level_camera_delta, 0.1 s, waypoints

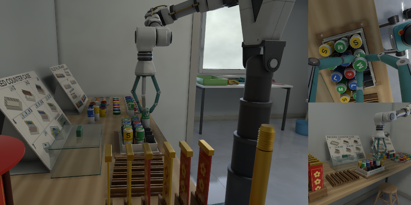R -30 229 882, 2 100 0, 82 -2 -57, 27, tips 0 -19 199, 18 10 199, -17 10 199. Base. Camera 349, 0 21 98, 100 -2 0

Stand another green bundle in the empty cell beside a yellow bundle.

R501536500500500503485t500510497i485490494m514492495 B500500500
